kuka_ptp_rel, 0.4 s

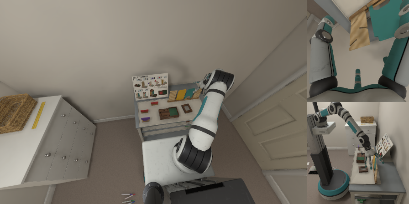R joints 37 65 67 7 21 -46, 696 -457 236, 40 -24 -89, 92 11 38, 158, tips 0 -90 147, 111 -36 130, 53 72 146, -53 73 147, -112 -36 129. Torso joints 914. Base. Camera 15 173 1050, 57 -9 -82, -15 -99 0

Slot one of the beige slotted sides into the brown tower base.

PTP_REL {A1 -0.03, A2 -0.05, A3 -0.05, A4 -0.07, A5 0.09, A6 0.10}
GRIP(138.9)
SET_thumb({thumb_x 0.0, thumb_y 21.2, thumb_z 5.1})
SET_index({index_x -15.8, index_y 4.1, index_z 11.5})
SET_middle({middle_x -10.1, middle_y -13.0, middle_z 4.1})
SET_ring({ring_x 5.8, ring_y -8.5, ring_z 3.0})
SET_little({little_x 14.0, little_y 4.5, little_z 10.3})
